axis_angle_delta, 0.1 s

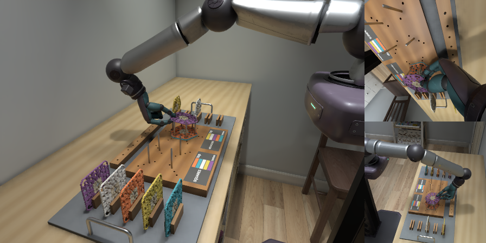R 549 -64 105, -84 -47 -28, 22 16 -96, 0, tips 15 40 124, 23 55 125, 7 55 125, -10 43 56, -22 42 51. Base. Camera 277 588 421, 30 -85 -43, -94 -34 0

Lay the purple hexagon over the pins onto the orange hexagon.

position: -0.1 0.0 -1.7; rotation: 0.56 -0.83 0.00 1.8; thumb: 0.1 1.7 -0.7; index: -0.2 -0.8 -0.3; middle: -0.2 -0.8 -0.4; ring: 0.0 0.0 0.0; little: 0.0 0.0 0.0
base: 0.0 0.0 0.0
